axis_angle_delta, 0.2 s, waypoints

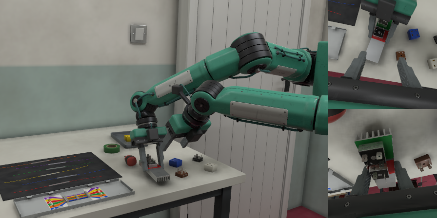R 670 -327 31, 6 44 -89, -99 15 0, 44. L 657 -235 127, 2 -64 -76, -100 -3 0, 60. Camera 1206 557 427, -53 -82 -20, -84 53 3

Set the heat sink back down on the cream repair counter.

right position: -0.4 -1.0 1.1; rotation: 0.00 -0.05 -1.00 10.0; gripper: 3.4
left position: 0.0 0.0 0.0
